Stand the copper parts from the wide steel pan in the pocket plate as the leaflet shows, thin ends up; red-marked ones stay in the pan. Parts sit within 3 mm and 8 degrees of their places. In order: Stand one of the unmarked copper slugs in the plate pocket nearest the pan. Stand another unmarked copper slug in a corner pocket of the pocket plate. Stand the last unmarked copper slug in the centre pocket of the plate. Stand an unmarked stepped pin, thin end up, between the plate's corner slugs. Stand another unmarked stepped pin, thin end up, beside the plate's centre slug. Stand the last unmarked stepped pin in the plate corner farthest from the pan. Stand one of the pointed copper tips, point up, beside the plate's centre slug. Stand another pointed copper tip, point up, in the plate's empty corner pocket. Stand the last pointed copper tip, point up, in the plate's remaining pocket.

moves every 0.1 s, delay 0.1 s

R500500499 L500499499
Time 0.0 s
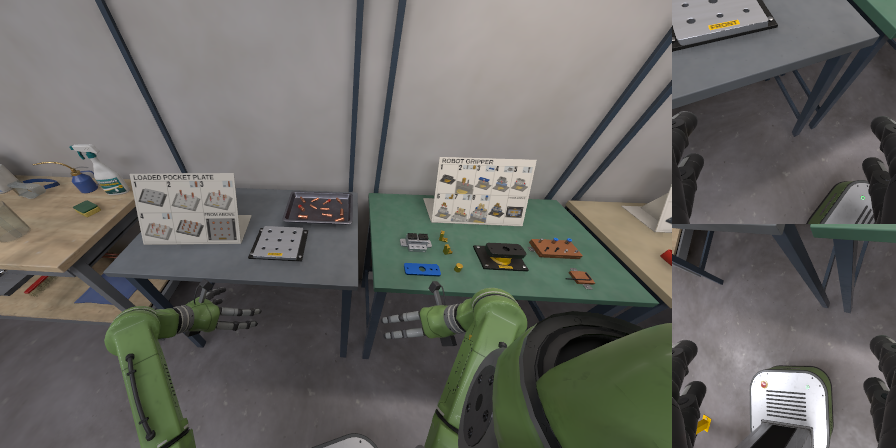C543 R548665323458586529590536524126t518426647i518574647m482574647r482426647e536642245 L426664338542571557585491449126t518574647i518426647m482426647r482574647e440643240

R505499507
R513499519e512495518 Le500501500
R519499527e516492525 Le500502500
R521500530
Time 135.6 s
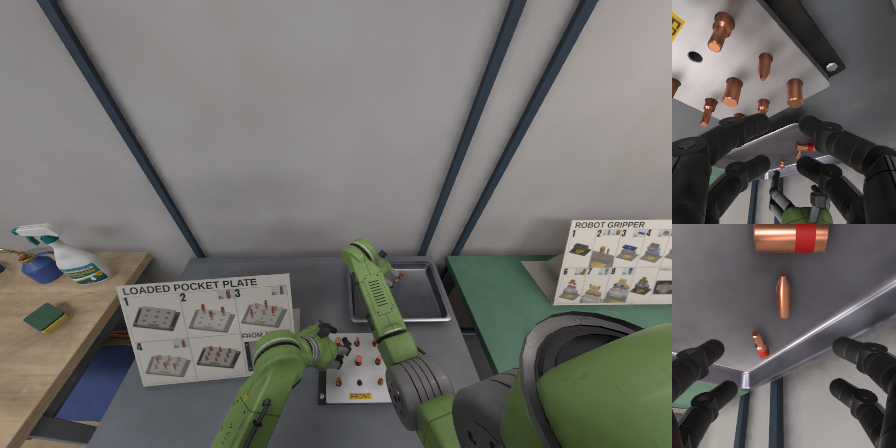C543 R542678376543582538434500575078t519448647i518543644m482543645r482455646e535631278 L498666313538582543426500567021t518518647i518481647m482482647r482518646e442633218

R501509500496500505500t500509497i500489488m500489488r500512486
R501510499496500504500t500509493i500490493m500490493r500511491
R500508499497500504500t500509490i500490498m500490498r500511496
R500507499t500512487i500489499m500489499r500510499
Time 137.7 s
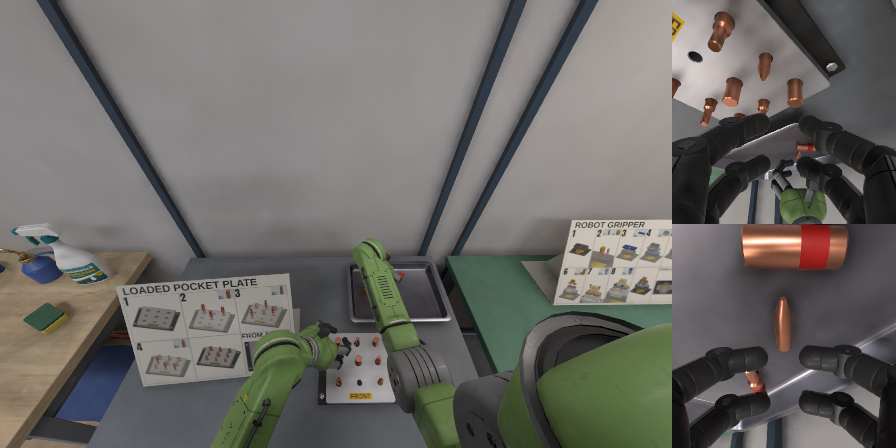C543 R544689379535588531433500575020t519482631i518518631m482518630r482482630e537631284 L498666313538582543426500567021t518518647i518481647m482482647r482518646e442633218

R501508499
R500506499
R500505500t500503500i500497500m500497500r500503500
R500504499t500505500i500495500m500495500r500505500
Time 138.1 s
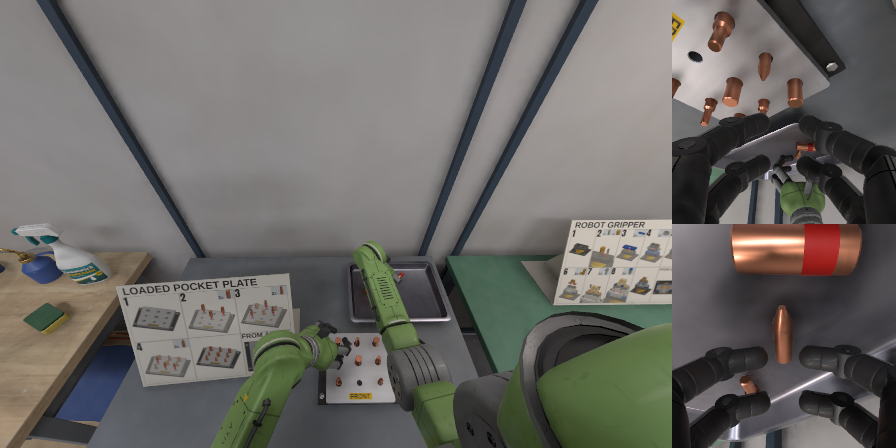C543 R545692380535588531433500575020t519482631i518518631m482518631r482482630e537632284 L498666313538582543426500567021t518518647i518481647m482482647r482518646e442633218

R500502499t500505500i500495500m500495500r500505500
Ri500495500m500495500r500505500
R500501499t500503500i500495500m500495500r500505500
Rt500498500i500501500m500495500r500505500
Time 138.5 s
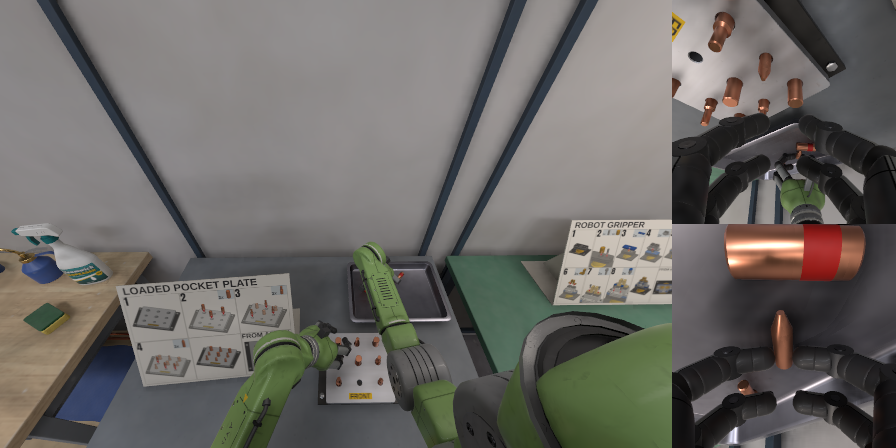C543 R545693380535588532433500575010t519487630i518513630m482513631r482487631e537632284 L498666313538582543426500567021t518518647i518481647m482482647r482518646e442633218

Ri500501500m500495500r500505500
Rm500495500r500505500
Rt500500501m500499500r500501500
Rt500503499i500495498m500496497r500504497
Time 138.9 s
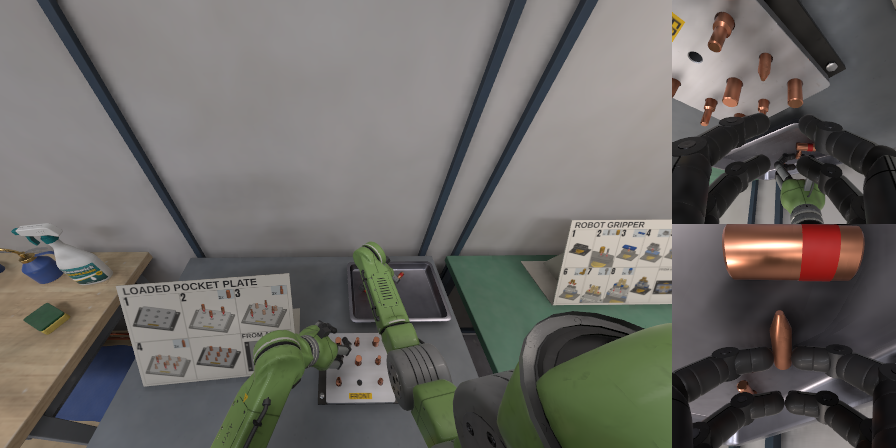C543 R545693380535588532433500575010t519486630i518513630m482507631r482493631e537632285 L498666313538582543426500567021t518518647i518481647m482482647r482518646e442633218

Rt500506498i500491496m500492494r500508494
Rt500508496i500488493m500489492r500511492
Ri500489494m500490494r500509494
Rt500507497i500488494m500489494r500511494 L500499500
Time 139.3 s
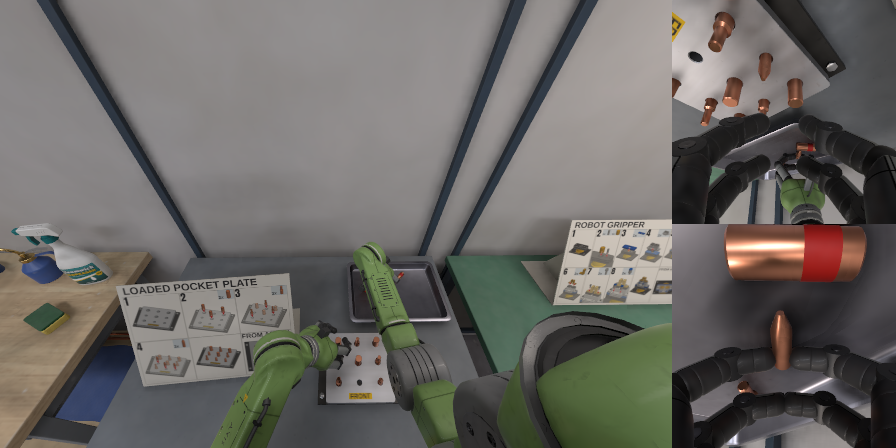C543 R545693380535588532433500575007t519488629i518511629m482506629r482494629e537632284 L498666313538582543426500567021t518518647i518481647m482482647r482518646e442633218

R500496499 L501498504
R500491499 L502496510
R500482499500501501500t500506497i500490495m500491495r500509495 L505492521500500499500
R500476499500502505500t500504498i500494497m500495497r500505497 L507488531499499498500
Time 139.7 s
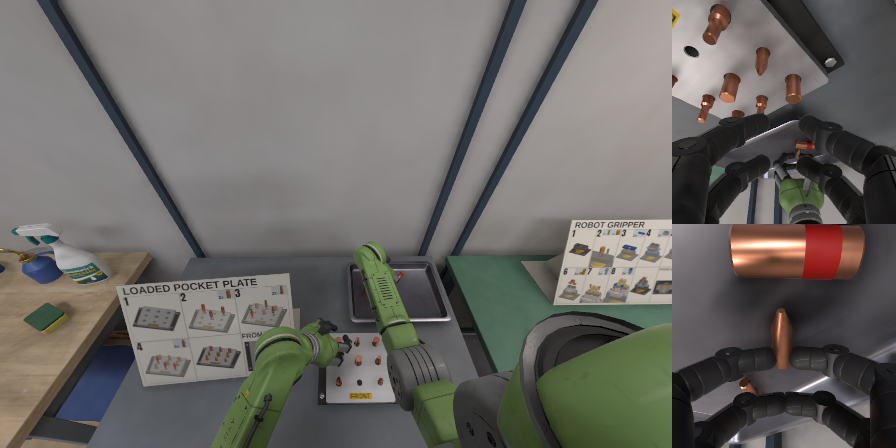C543 R545692380535588531433500575006t519488630i518511630m482506630r482494629e537632284 L498665315538582543426500567021t518518647i518481647m482482647r482518646e443633220

R502473499500507516500 L510485541499499496500
R503476499499512528500i500493496m500494497r500506497 L510483547498498495500
R501478501497516534500t500505497i500492495m500493496r500507496 L511482549498498494500
R499481501494517536500t500506497i500491495m500492495r500508495 L511481550498498494500
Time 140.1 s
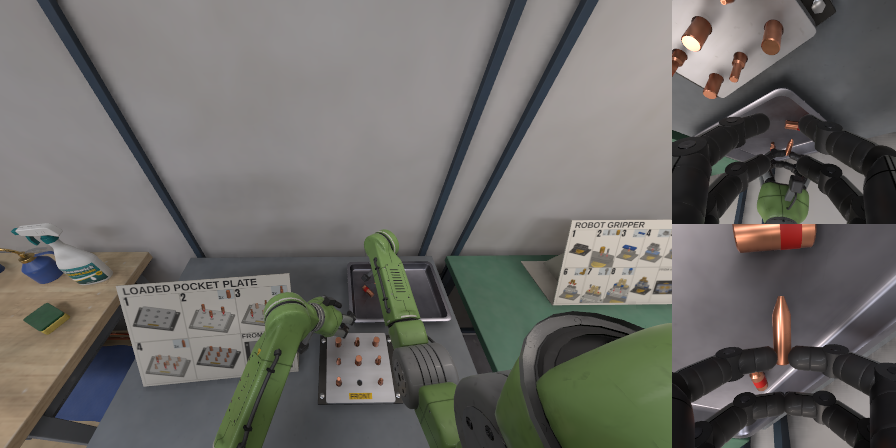C543 R545683379519594529442487580006t519488630i518511630m482506630r482494630e540628284 L502660331542581542425505566021t518518647i518481647m482482647r482518646e450632236

R496483502492517535500t500507496i500490494m500490494r500510494 L510482550498498494500
R493484504489517535500i500488493m500489493r500511493 L510481550498498494500
R489486505486516534500 L509482549498497494500
R486488506484515533500t500508495i500487493m500488493r500512493 L510482549498497494500
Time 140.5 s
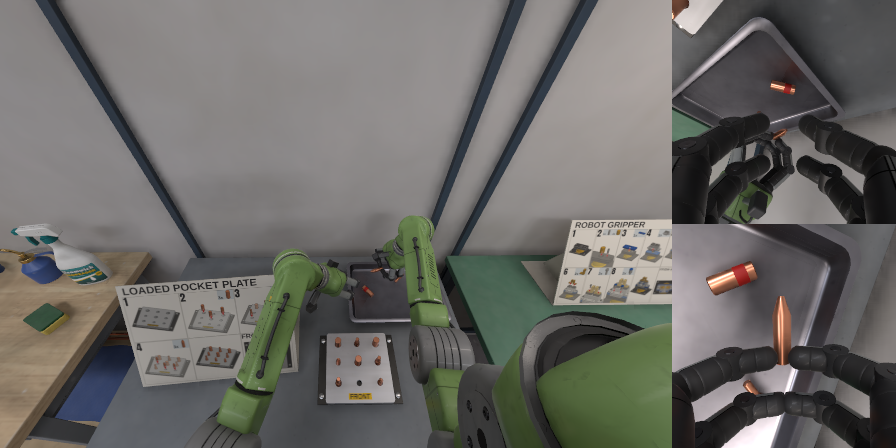C543 R542676380478595520473474593006t519489630i518511630m482506630r482494630e546621291 L507653352547579539424514564021t518518647i518481647m482482647r482518646e455627257

R483491506482514532500 L510483549498498494500
R481491506481513531500 L511484549499498494500
R477491506482511526500 L513491544499498495500
R474491505485508520500 L514499536
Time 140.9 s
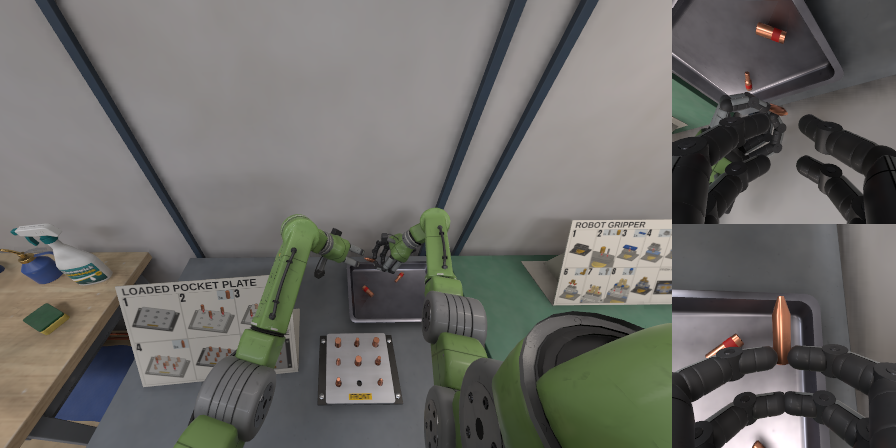C543 R534672382440580507501492600006t519489630i518511630m482506630r482494630e554612303 L511646373553576538424522561021t518518647i518481647m482482647r482518646e459617276

R476493502491504512500 L512505522500499499500
R482495499 L508508510
R490497497t500507496i500489494m500490494r500510494 L504506501
Rt500505498i500493496m500493497r500506497 L501502498
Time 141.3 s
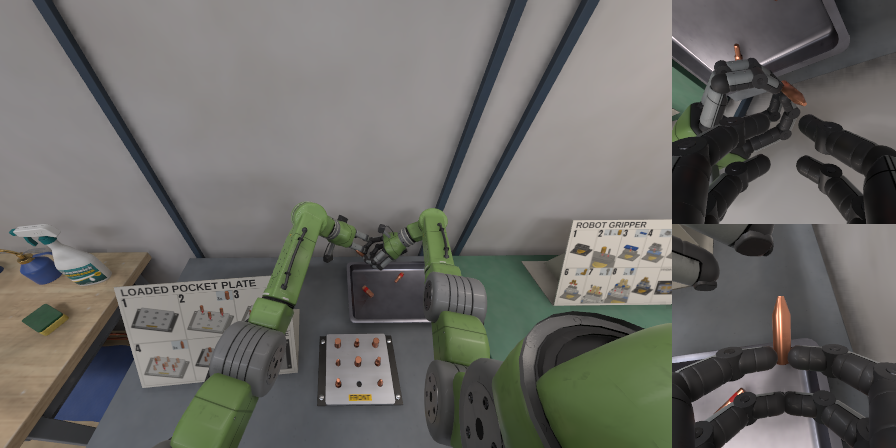C543 R525669383426568501508508599006t519488630i518511631m482506630r482494630e554609309 L516647383554575537424525560021t518518647i518481647m482482647r482518646e462611285

Rt500504498i500494497m500495498r500505498
hold
R500499500501501501500m500495497
R498499499504506508500e503515490 Le500498502
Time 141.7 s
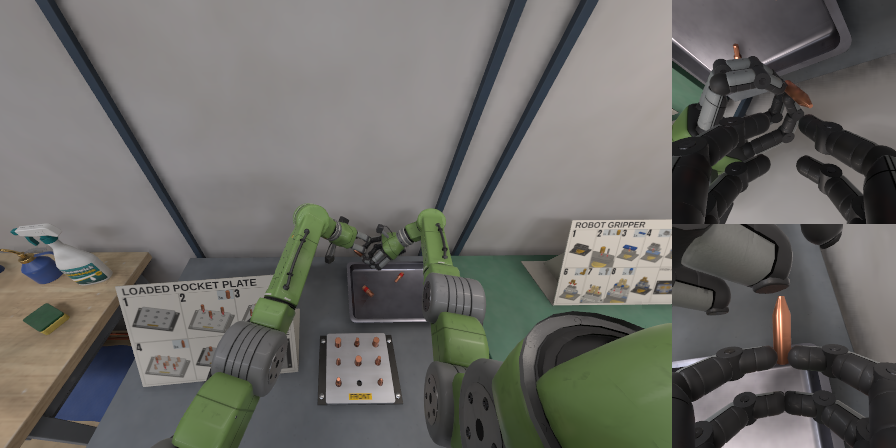C543 R524669384426568501508508599006t519488631i518511631m482506630r482494630e554609310 L517648384554575538424525560021t518518647i518481647m482482647r482518646e463612286

R497500498506510516500
R497502496508513520500t500505497i500493496m500494496r500506496
R497500498509513521500t500504497i500494496m500495497r500506497
R497501498508513521500t500505497i500493496m500493496r500507496
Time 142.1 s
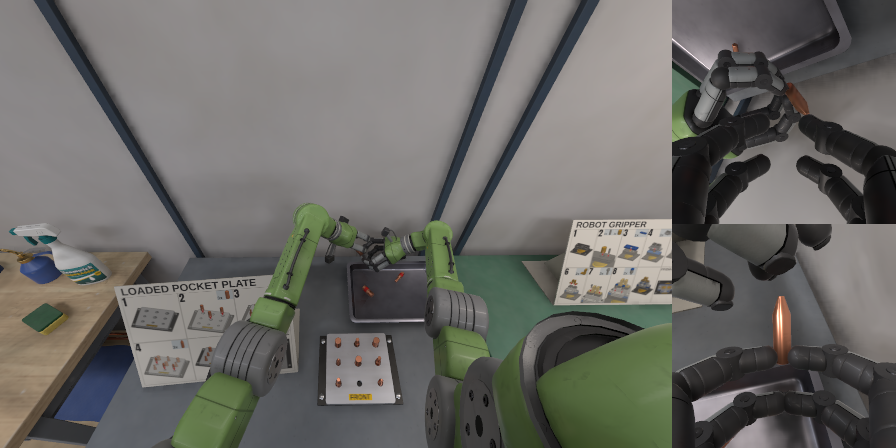C543 R523669384416553515519503598006t519488631i518511631m482506630r482494630e555616302 L517648384554575538424525560021t518518647i518481647m482482647r482518646e463611285

R497500500507511518500t500506497i500491495m500492496r500508496
R498501500504507511500t500507496i500490494m500491495r500509495
R498499499502503505500t500506496i500491495m500492495r500508495
Rt500505497i500493496m500494496r500507496
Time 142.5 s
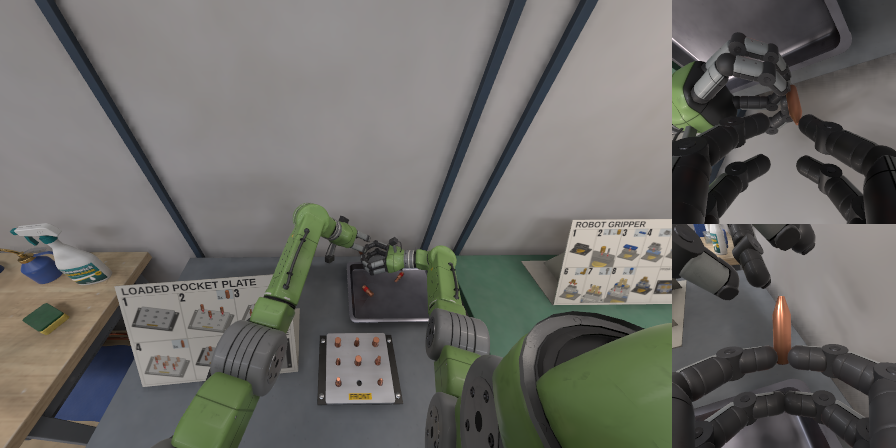C543 R522669385410530532533500594006t519489631i518511631m482506630r482494630e556622296 L517648384554575538424525560021t518518647i518481647m482482647r482518646e462611286

R499499498t500504497i500494496m500495497r500505497
L500499498
L500501500499497499500
Ri500494497 L500504503498494498500
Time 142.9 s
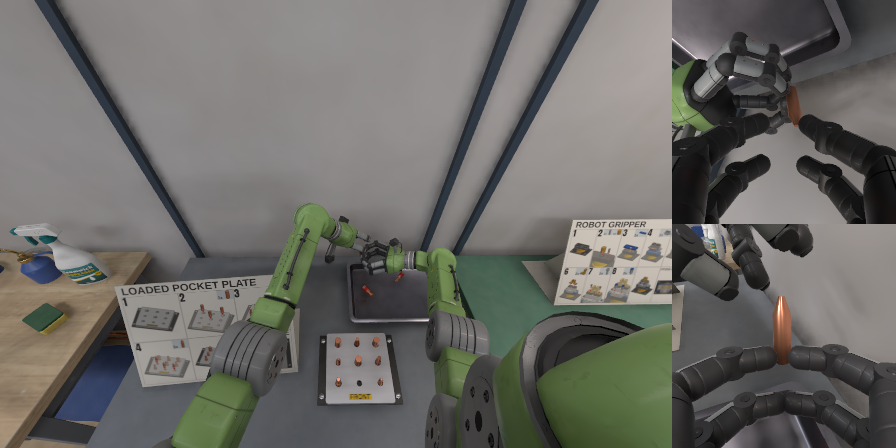C543 R522668385410529532534500594006t519489631i518511631m482506630r482494630e556623296 L517648384554575538424525560021t518518647i518481647m482482647r482518646e463611286

L500507505496490498500
L500507506494486498500
L501507505494485497500
R500499498 L502508504495487497500
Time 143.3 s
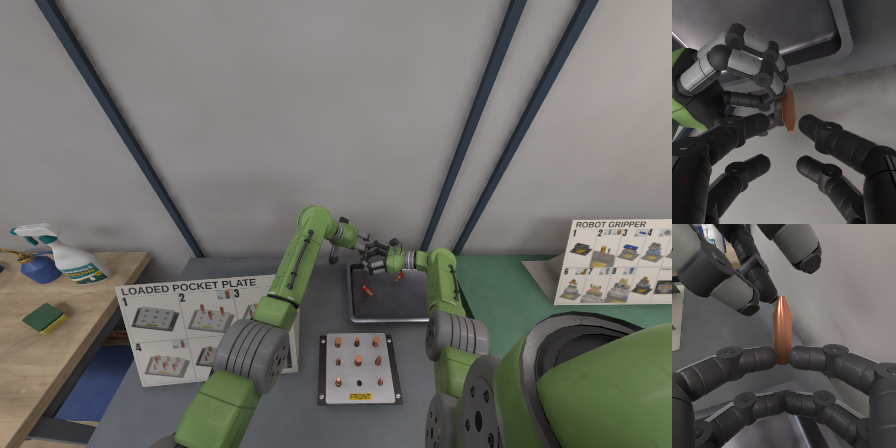C543 R522669385410529532534500594006t519489630i518511631m482506630r482494630e556623296 L517651386551576541417530548021t518518647i518481647m482482647r482518646e464611287

L503508503498492498500
L503506504t500496500i500504500m500503500r500498500
L503505502500499500500t500494500i500506500m500505500r500496500
L502504501t500494500i500506500m500505500r500496500
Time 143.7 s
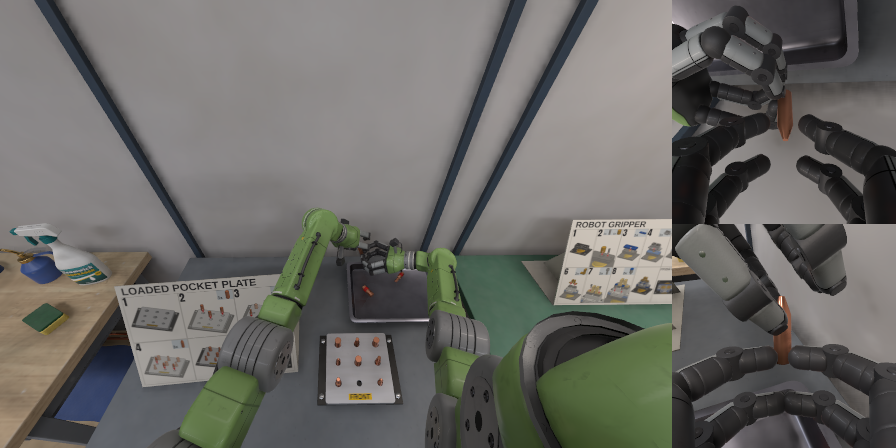C543 R522669385410529532534500594006t519489630i518511631m482506630r482494630e556623296 L519654389548576543413534536019t518517647i518482647m482482647r482518646e465611288

Lt500494500i500506500m500505500r500496501
Lt500499500i500506500m500505500r500496501
Li500501499m500505500r500495500
Lm500506500r500494500
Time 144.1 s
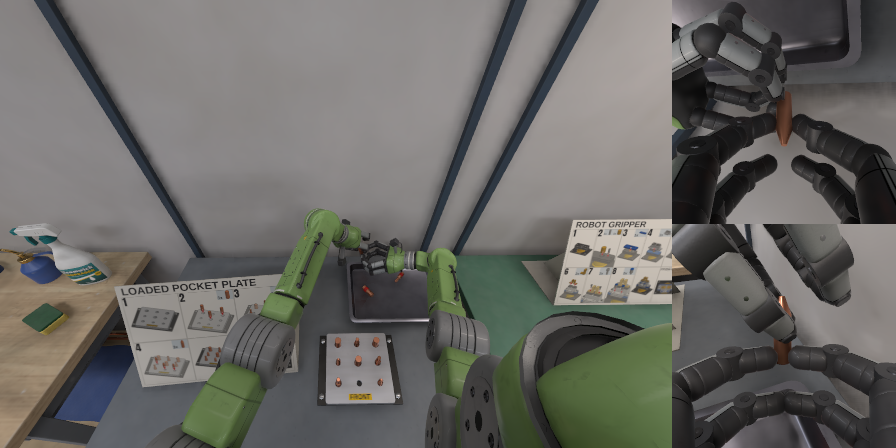C543 R522669385410529532534500594006t519489630i518511631m482506630r482494630e556623296 L519655389547577543413534535009t518512648i518487648m482488647r482514647e466610288

Lm500506500r500494499
Lr500494500
Lt500494498i500506498m500504498r500495498
Lt500489496i500514495m500511494r500489494
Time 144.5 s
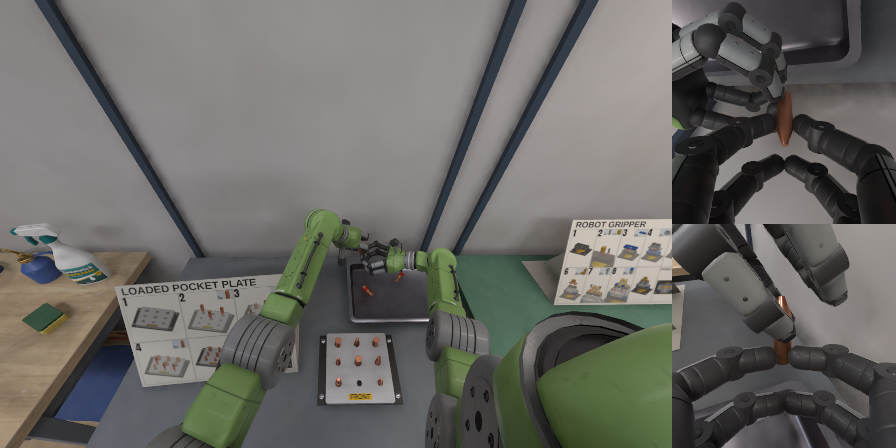C543 R522669385410529532534500594006t519489630i518511631m482506630r482494630e556623296 L519655389547577543413534535010t518513647i518487647m482494647r482507647e466610288

Lt500485493i500521490m500518489r500482489
Lm500518490
Lt500485493i500521490m500518490r500482490
Lr500482491
L499498498
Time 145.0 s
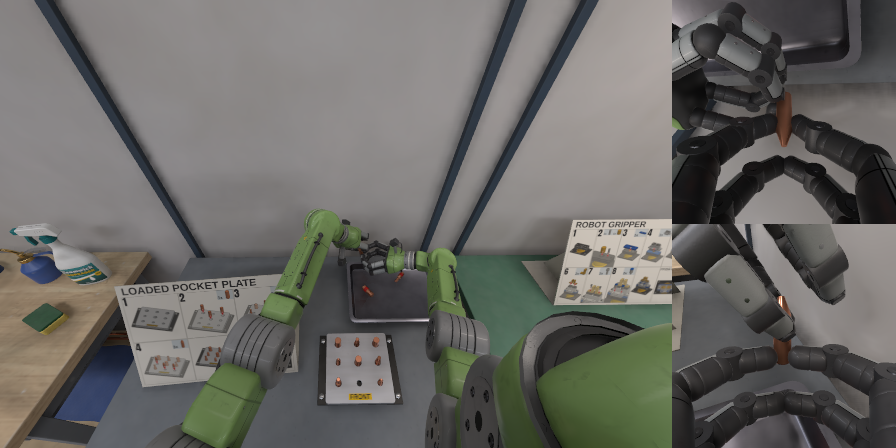C543 R522669385410529532534500594006t519489630i518511631m482506630r482494630e556623296 L519655389547577543413534535006t518511647i518488646m482495646r482506645e466610288

L498497497
hold
Rt500505497i501493496m500493496r500507496
Rt500506496i501492495m500492495r500508495
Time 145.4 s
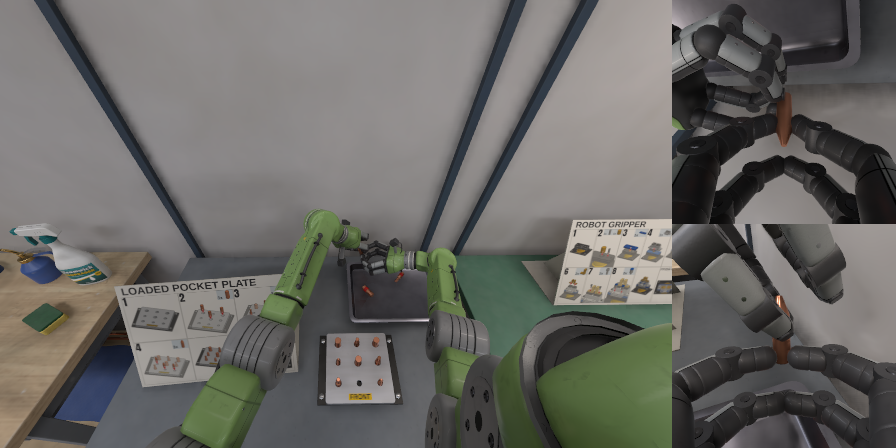C543 R522668385410529532534500594006t519488631i518510631m482506630r482494630e556623296 L519655389547577543413534535006t518511647i518488646m482495646r482506646e466611288

Rt500507496i501490495m500491495r500509495
Rt500504498i500495497m500495497r500505497
Rt499500500i500500501m500499500r500501500
Rt500499500i500501500m500501500r500499500e500502501
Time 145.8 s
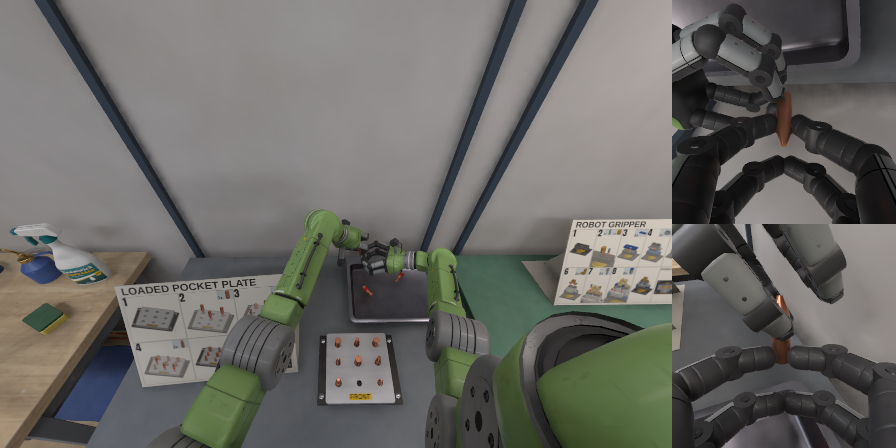C543 R522668385410529532534500594006t519488631i518510631m482506630r482494630e556623296 L519655389547577543413534535006t518511647i518488646m482495646r482506646e466611288

R500499498t500498500i500502500m500502500r500498500
Rt500497500i500503500m500502500r500498500
Rt500497500i500504500m500503500r500497500
R506496496t500493500i500508500m500511500r500489500e503503500 L496499500e500498502
